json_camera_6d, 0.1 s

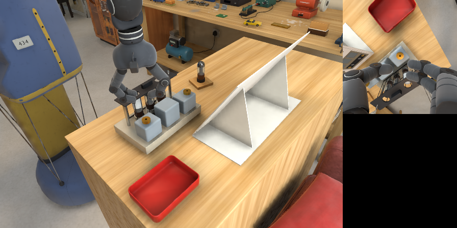R -84 -46 706, 7 77 64, -100 9 1, 32, tips 0 -28 159, 15 26 160, -15 26 160. Camera 593, -7 -77 -63
{"arm": {"position": [-0.084, -0.046, 0.706], "rotation": [0.048, 0.636, -0.770, -0.996, 0.087, 0.009], "gripper": 0.032, "thumb": [0.000, -0.028, 0.159], "index": [0.015, 0.026, 0.160], "middle": [-0.015, 0.026, 0.160]}}

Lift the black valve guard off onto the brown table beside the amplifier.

{"arm": {"position": [-0.086, -0.086, 0.739], "rotation": [-0.232, 0.629, -0.742, -0.970, -0.096, 0.222], "gripper": 0.032, "thumb": [0.000, -0.028, 0.159], "index": [0.015, 0.027, 0.160], "middle": [-0.015, 0.026, 0.160]}}
